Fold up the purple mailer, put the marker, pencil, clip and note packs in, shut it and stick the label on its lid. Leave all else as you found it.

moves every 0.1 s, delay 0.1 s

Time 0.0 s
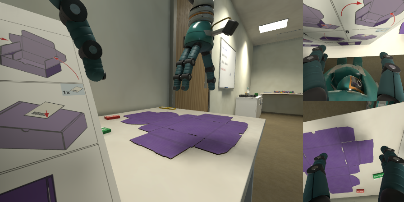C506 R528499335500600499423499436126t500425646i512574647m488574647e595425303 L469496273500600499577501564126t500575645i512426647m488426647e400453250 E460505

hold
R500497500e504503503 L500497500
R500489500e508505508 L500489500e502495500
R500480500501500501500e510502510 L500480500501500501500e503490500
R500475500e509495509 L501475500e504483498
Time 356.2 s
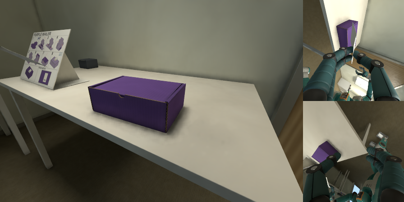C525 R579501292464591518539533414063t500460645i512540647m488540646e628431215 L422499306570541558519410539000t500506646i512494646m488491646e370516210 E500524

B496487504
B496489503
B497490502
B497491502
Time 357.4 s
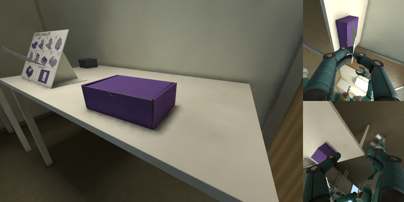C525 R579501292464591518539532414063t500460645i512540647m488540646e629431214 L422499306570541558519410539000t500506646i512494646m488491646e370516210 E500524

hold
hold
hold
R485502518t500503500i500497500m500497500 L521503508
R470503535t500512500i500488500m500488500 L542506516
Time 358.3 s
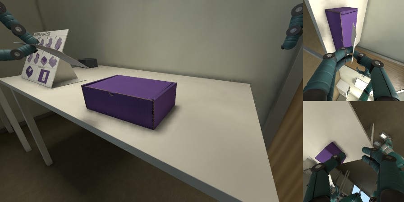C525 R563503311464592517540532414037t500473645i512527647m488527647e633450240 L445502314570541558520410540000t500506646i512494646m488491646e370515222 E500524

R479502523t500514495i500489497m500489497 L550506518
R493501507t500503500i500495500m500496500 L550507518
Rt500511497i500491498m500492498 L551506518
Rt500497503i500501502m500501502 L547506517
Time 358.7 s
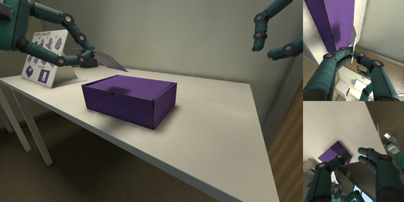C525 R555504319464592518540532414019t500483644i512518645m488519645e629459256 L467505322570541558519410539000t500506646i512494646m488491646e378520242 E500524

Rt500506499i500495499m500495499 L528504510
Rt500514494i500488496m500488496 L509502503
Rt500497501i500502501m500501501
Ri500505502
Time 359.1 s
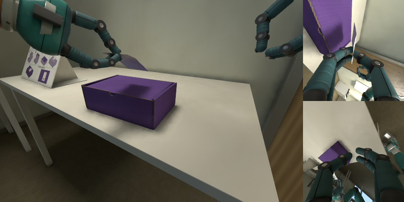C525 R555504319464591518540533414002t500492641i512511644m488511644e630459256 L477507326570541558519410540000t500506646i512494646m488491646e387524253 E500524

hold
hold
R479505510495509502500 L504511520500500501500
R458510520490518505500i500501500 L507522537499500502500
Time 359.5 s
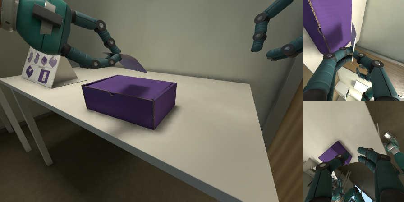C525 R555504319464591518540533414019t500481645i512518646m488518647e630459256 L477507326570541558519410539000t500506646i512494646m488491646e387524252 E500524

R449512525488521506500t500499500 L506527530496500503500
R450511524488521505500 L502524511495500503500
R451510522488521505500 L501520501
R450510522488522506500 L501517500
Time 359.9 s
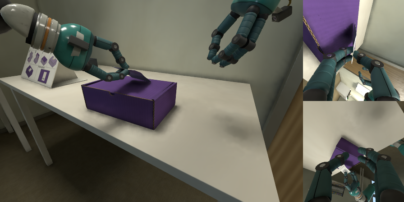C525 R535508328462591513511519402021t500481645i512518647m488518647e617468276 L479517337569546556523413543000t500506646i512494646m488491646e392524257 E500524

R450511523488522506500e460508531 L500515502
R451512523488522506500 L500512501
R451511523488521505500 L500508500
R454510521489520505500 L500506499
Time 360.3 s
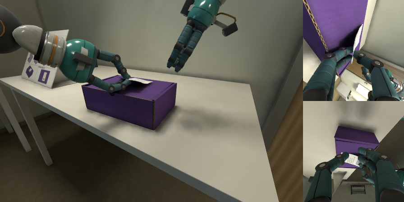C525 R513513338458590509478499403021t500480645i512518647m488518647e599473290 L479524337568546556523413544000t500506646i512494646m488491646e393527255 E500524

R472506513494512503500 Li500508497m500508497
hold
R500500500500501501500
hold
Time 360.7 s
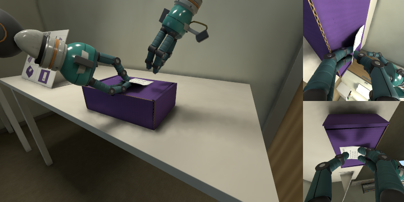C525 R501516344455589507460487409021t500480645i512518647m488518647e586475296 L479525337568547556523413544000t500506646i512494647m488492646e393527254 E500524

R500500500
hold
hold
R488505506
R475511513
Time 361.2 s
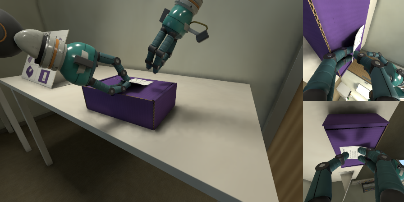C525 R501516344455589507460487409021t500480645i512518647m488518647e587475296 L479525337568547556523413544000t500506646i512494647m488492646e393527254 E500524

R469513516
R471513515
R483515509
R495516503501500500500
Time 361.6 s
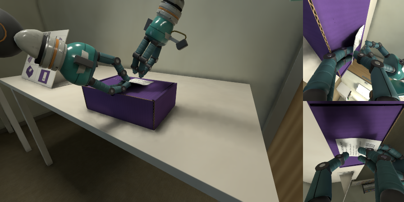C525 R489522350455589506460486409021t500480645i512518647m488518647e573477300 L479525337568547556523413544000t500506646i512494647m488492646e393527254 E500524

R500515501
R500512500
R501509500 L500500500500500500500
Rt500499501
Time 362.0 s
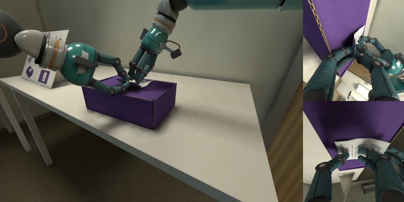C525 R487526351455589507460487409020t500481645i512519646m488518647e572480300 L479526337568547556523413544000t500506646i512493647m488492646e393527254 E500524

Li500510495m500506497
Ri500499501
Rt500498501 Lt500493497i500508497m500504498
L500498500t500498499i500503499m500501499
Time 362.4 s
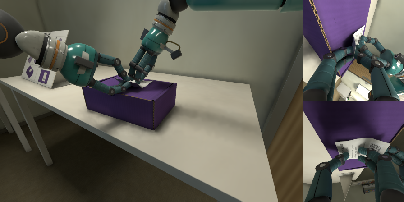C525 R487526351454589508460487409020t500481645i512519646m488518647e572480300 L479526337568547556523413544000t500506646i512493647m488493646e393527254 E500524

L500496500t500501500i500499500m500499500
L500495500t500502500i500498500m500498500
Rt500497502i500499501 L500495500t500503499i500498499m500497500
L500495499t500505500i500498499m500496500
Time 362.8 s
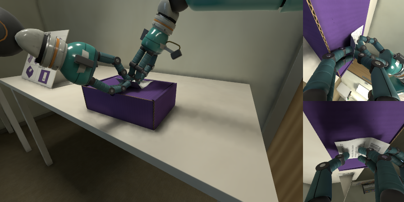C525 R487527351454589507460487409020t500482645i512519646m488518647e572480300 L479525337568547556523413544000t500507646i512489649m488491646e393527255 E500524

Rt500496502 Lt500512500i500492498m500488500
L500497499i500493497m500487500
Rt500495502 Lm500489500
Ri500498500 Lt500505500i500496497m500498500
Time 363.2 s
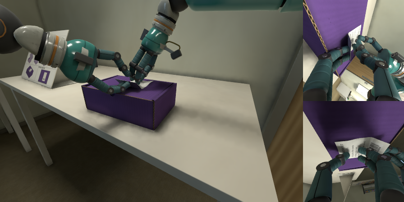C525 R487526351454589508460487409019t500482645i512519647m488517647e572480300 L479524338568547556523413544017t500516645i512482648m488481646e393527255 E500524

Rt500494502m500502500 Lt500505500i500498497m500502500
Rm500503500 Lt500505501m500503501
Rt500493502 Lt500505501
Rm500504501 Lt500505502
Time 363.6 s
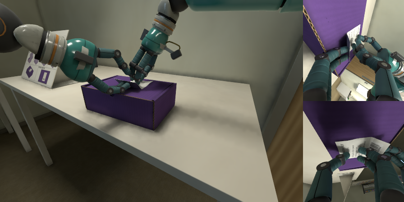C525 R487526351454589507460487409018t500482645i512519647m488516646e572480300 L480523338568546556523413544020t500517644i512481646m488479646e393527255 E500524

Ri500497500 L499501498t500506502i500499499m500501500
Rt500492501i500497499m500505501 L497501496
Rt500492502m500505501 L496501493t500506502i500499500
R501508500t500492502 L494500489i500499500
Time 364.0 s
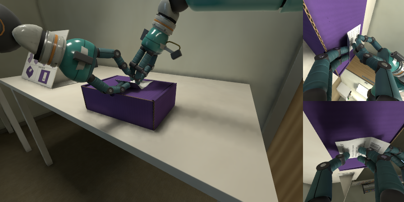C525 R487526351454589507460487409019t500482645i512519647m488517646e572480300 L479523337568546556523413544021t500519645i512481646m488481647e392527255 E500524

L493500487
Rt500491503m500499500 L493500489t500499500i500500501
Rm500498500 L492499490t500497499
L486497488t500496499i500501501
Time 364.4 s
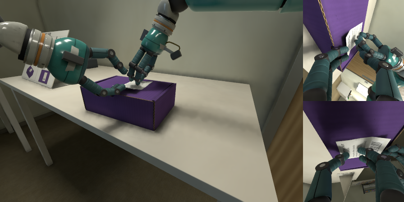C525 R487527351454589508460488409021t500481645i512518646m488521647e572480300 L477523332568547556523413544026t500523646i512480646m488481647e390527251 E500524

Ri500499500 L479494486
Rt500491503m500499500 L476492485
L477492487
Ri500499500 L486496493
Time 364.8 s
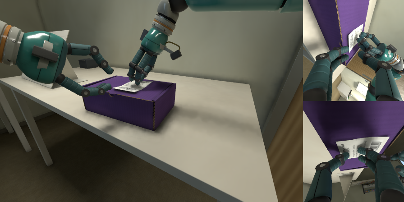C525 R487527351454589508460488409020t500481645i512517646m488519647e572480300 L469520326568547556523413544022t500520646i512481647m488481647e382524243 E500524

Rt500490503i500501500 L496499498
hold
hold
hold
hold
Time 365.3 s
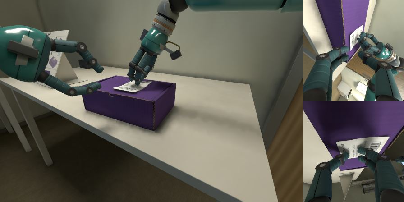C525 R487527351454589508460488409020t500481645i512518646m488519647e572480300 L465519323568547556523413544022t500520646i512481647m488481647e379522240 E500524

L499501502
Rt500489503 L499501503
hold
hold
Ri500501501
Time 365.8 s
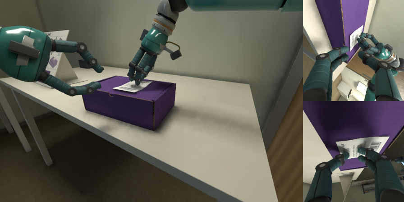C525 R487527351454589508460488409020t500481645i512518646m488519647e572480300 L465519324568547556523413544022t500520646i512481647m488481647e379522241 E500524

hold
R501504501
R501497501i500501500
R498494496
R492496485
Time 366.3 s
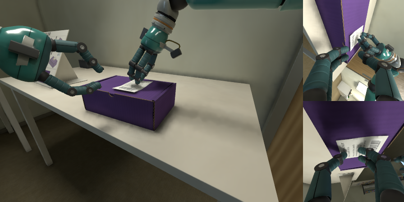C525 R487526351455589507460488409026t500476647i512519647m488519647e572479300 L465519324568547556523413544022t500520646i512481647m488481647e379522240 E500524

R487498476500499500500t500506499
R486500474t500509498
R489505481500499500500
R495512491
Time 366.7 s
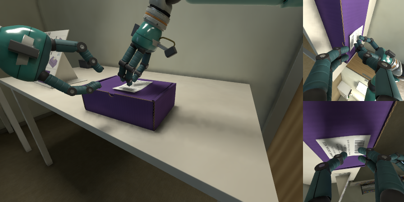C525 R482525342455589507461488409026t500476647i512519647m488519647e573479300 L465519324568547556523413544022t500520646i512481647m488481647e379522240 E500524

R499512498t500502499
hold
hold
Ri500499500
hold
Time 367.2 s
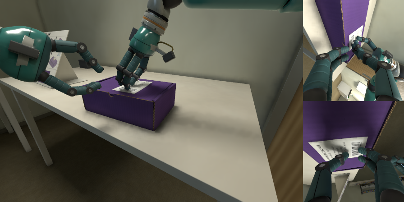C525 R481527340455589508461488409022t500480645i512519646m488519647e573481299 L465519324568547556523413544022t500520646i512481647m488481647e379522240 E500524

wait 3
Rt500501501
hold
hold
R500497499t500490501i500508501m500509500 L486490496500499500500t500508500i500492500m500492500
R502487497t500479500i500519500m500517500 L473480492t500517500i500484500m500484500
R513474488t500473499i500522500m500521500 L468476490500499500500t500521500i500479500m500479500
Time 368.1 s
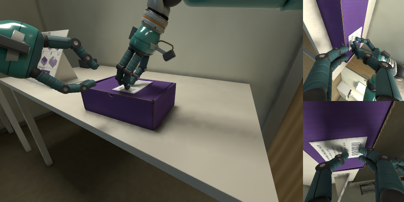C525 R481526340455589507461488409029t500476646i512522647m488522647e573480299 L461516323568547557523413544028t500523646i512478647m488478647e378521239 E500524

R527466478t500484499i500516499 L471477490500499500500
R534464474t500494499 L484486493
R534464473i500502500 L495496498
R533465473t500501500
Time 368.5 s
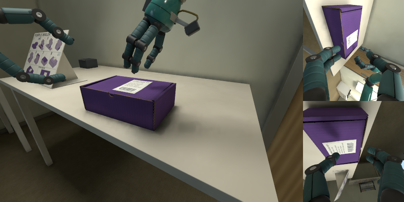C525 R493511331455589508461488409066t500457645i512541646m488540647e584474297 L451509319567547557522413544064t500541646i512460647m488460647e370513233 E500524

R530467475
R519479485
hold
R500500500
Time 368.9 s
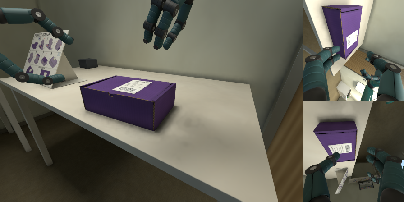C525 R503500322455589507461488409066t500457645i512541647m488541647e597467292 L451509319567547557522413544065t500542646i512459647m488459647e370513233 E500524

hold
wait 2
L500500499
hold
hold
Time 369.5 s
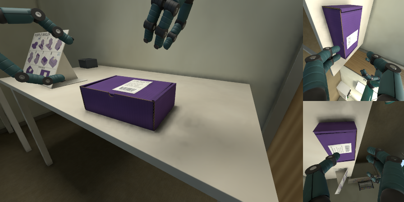C525 R503500322455589507461488409066t500457645i512541647m488541647e597467292 L451509319567547557522413544065t500542646i512459647m488459647e370513232 E500524

hold
R494510512501500500500
R487519524502501499500
R485523529502502498500 L500501500
R486522528503501498500
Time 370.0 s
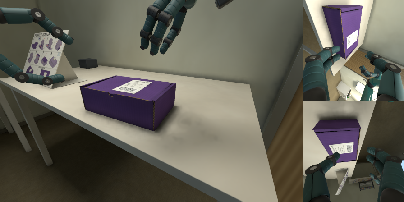C525 R500504327456589508461489409066t500457645i512541647m488541647e593469294 L451509319567547557522413545065t500542646i512459647m488459647e370513232 E500524

R488523524503501499500
R490525520
R491526519502501499500
R492526517503501499500
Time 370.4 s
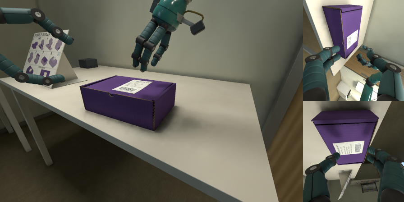C525 R495514338458590512459492409066t500457645i512541647m488541647e585474297 L451509319567547557522413544065t500542646i512459647m488459647e370513232 E500524

R495524510
R498521504
R500517501
R501513500
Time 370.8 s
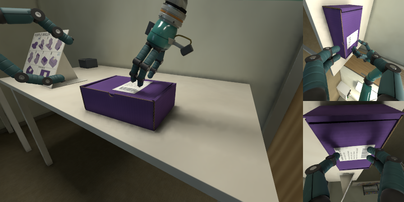C525 R492525343458590514459495409066t500457645i512541647m488541647e581479297 L451509319567547557522413544065t500542646i512459647m488459647e370513232 E500524

hold
R500506499
Ri500501500
hold
R500504499t500501501
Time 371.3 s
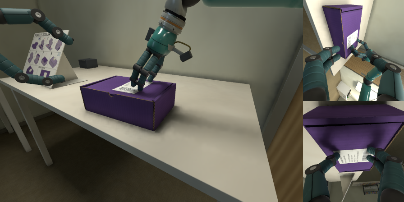C525 R492527343458590515458496409066t500458645i512540646m488541647e582480297 L451509319567547557522413544065t500542646i512459647m488459647e370513232 E500524

R500496499
R502486497
R511473487
R520466475
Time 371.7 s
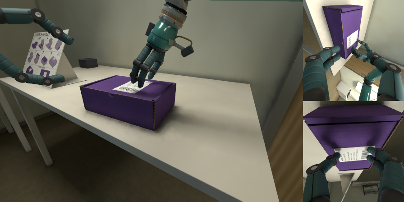C525 R493523342459590514458495409065t500458646i512541647m488541647e582479297 L451509319567547557522413545065t500542646i512459647m488459647e370513232 E500524

R524464469e531478489
R525464468
R525464469499500500500
R523467471
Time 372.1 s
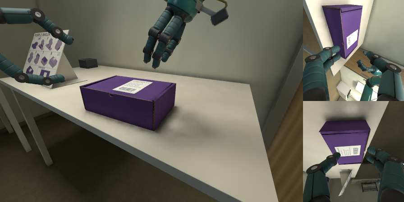C525 R503509331458590515458496409065t500458646i512541647m488541647e595470293 L451509319567547557522413544065t500542646i512459647m488459647e370513232 E500524

R514480482
R504494494
hold
hold
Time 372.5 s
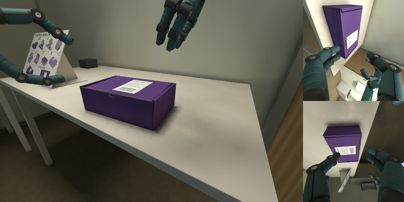C525 R509500323458590515458495409065t500458646i512541647m488541647e601465289 L451509319567547557522413544065t500542646i512459647m488459647e370513232 E500524

hold
hold
R489508509t500508500i500492500m500492500
R479517518t500503499i500497500m500497500
R474522521499500500500t500515497i500489499m500489498
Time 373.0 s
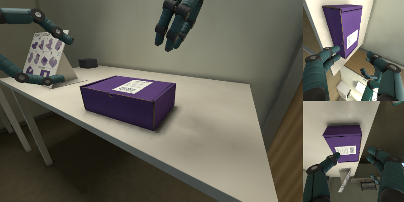C525 R507501324458590514458495409063t500460646i512540647m488540647e599466290 L451509319567547557522413544065t500542646i512459647m488459647e370513232 E500524

R475521521t500505500i500495500m500495500
R477522519t500504500i500495500m500495500
R479523518500499501500t500502500i500498500m500498500
R480524517t500515496i500488498m500488498
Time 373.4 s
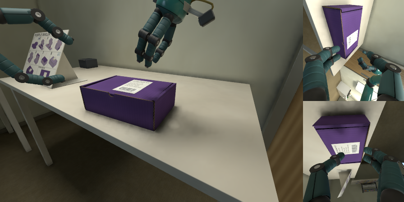C525 R497510332458590513458494409046t500469645i512532646m488532646e588471296 L451509319567547557522413545065t500542646i512459647m488459647e370513232 E500524

R481524516t500501500i500498500m500498500
R488526509t500506499i500494499m500494499
R496525503t500493502i500503501m500504501
R501520500i500503501
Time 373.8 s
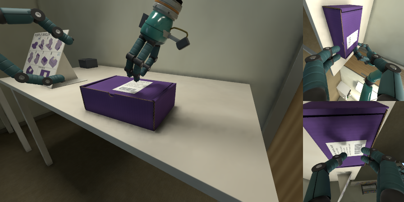C525 R489522339458590512459493409034t500475644i512526646m488526646e580477298 L451509319567547557522413545065t500542646i512459647m488459647e370513232 E500524

R501514499
R500507499
R500504500
R500497500t500498501
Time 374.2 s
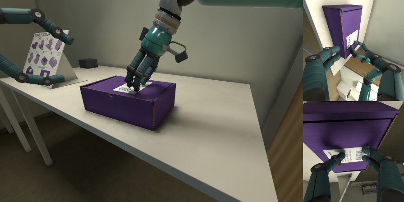C525 R489527339457589513459493409039t500471645i512527646m488529646e580480298 L451509319567547557522413544065t500542646i512459647m488459647e370513232 E500524

R498490501t500497501i500503501
R488489506
R477496511t500499500i500501500
R472501513t500501500i500499500
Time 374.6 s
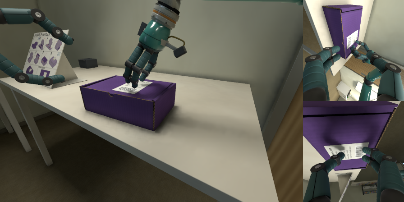C525 R486524340457590512459493409043t500469646i512530647m488529646e577479299 L451509319567547557522413544065t500542646i512459647m488459647e370513232 E500524

R474502513i500499500
R484507508
R495512503
R500510500
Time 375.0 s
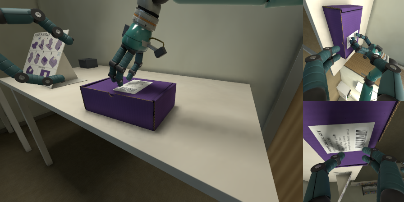C525 R476526345458590512459493409042t500470646i512529647m488529646e566479301 L451509319567547557522413545065t500542646i512459647m488459647e370513232 E500524

R501504499
R501497500t500499500
R502490502
R508490514
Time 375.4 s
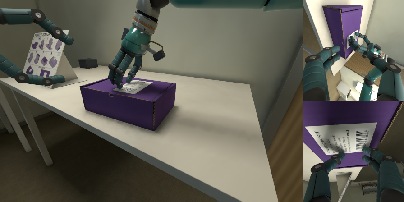C525 R476527345458590512459493409042t500470646i512529647m488529646e566480301 L451509319567547557522413545065t500542646i512459647m488459647e370513232 E500524

R513498524
R509508519
R503512507
R501510500
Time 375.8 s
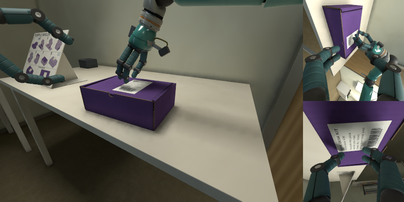C525 R480525352457590512459493409042t500469646i512529647m488529646e565479301 L451509319567547557522413544065t500542646i512459647m488459647e370513232 E500524

hold
hold
Rt500501500
Ri500501500
hold
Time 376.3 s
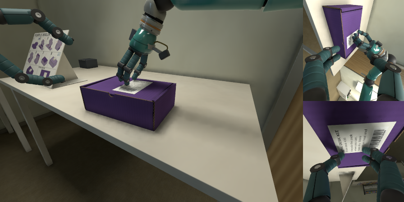C525 R480527353457589513459494409042t500469645i512529646m488529646e565479301 L451509319567547557522413545065t500542646i512459647m488459647e370513232 E500524

R500504500t500496500i500506500m500505500
R500495499t500487500i500515500m500512500
R503485497t500484500i500517500
R513476486t500489500i500509500
R525474474t500497500i500502500
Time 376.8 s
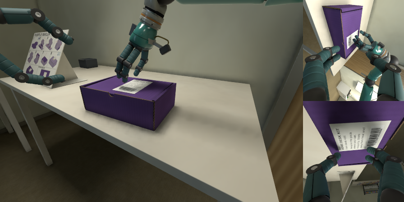C525 R481522352457590512459493409066t500457645i512542647m488539647e566478301 L451509319567547557522413545065t500542646i512459647m488459647e370513232 E500524

R532474468t500501500i500498500
R532475467t500502500
R531475467
R531474467
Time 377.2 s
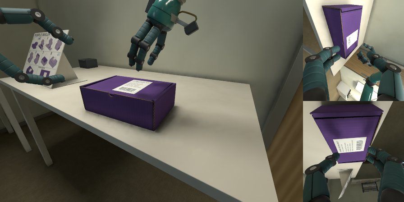C525 R494511338457590513459494409067t500457645i512542646m488540646e583473298 L451509319567547557522413544065t500542646i512459647m488459647e370513232 E500524

R532474467e536483484
R529476470
R518485481
hold
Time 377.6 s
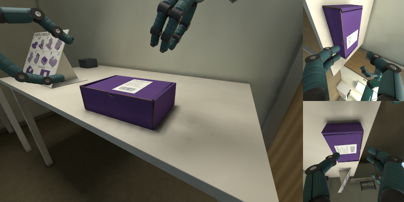C525 R507500325457590513459494409066t500457645i512542646m488540646e598466291 L451508319567547557522413544065t500542646i512459647m488459647e370513232 E500524

hold
hold
hold
hold
